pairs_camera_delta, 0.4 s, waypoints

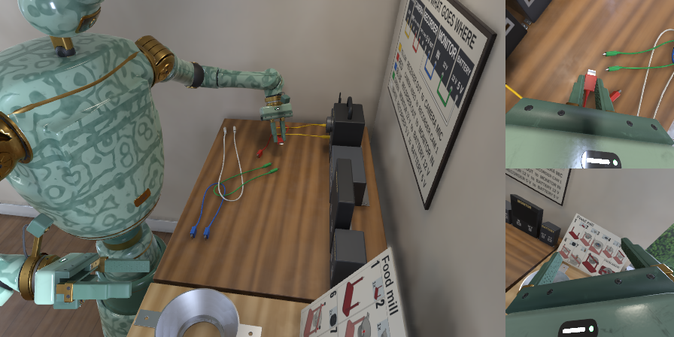R -186 168 546, 100 3 7, 7 0 -100, 110. L 99 -110 1292, 14 98 10, -98 16 -15, 20. Base. Camera 1632, -3 -78 -62

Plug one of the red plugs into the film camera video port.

R: position x=+0 y=+0 z=+0 | L: position x=+28 y=+5 z=-12 rotation rx=-0.7 ry=-22.5 rz=-17.9 grip=-19 | base forward=+0 left=+0 turn_left=+0.0
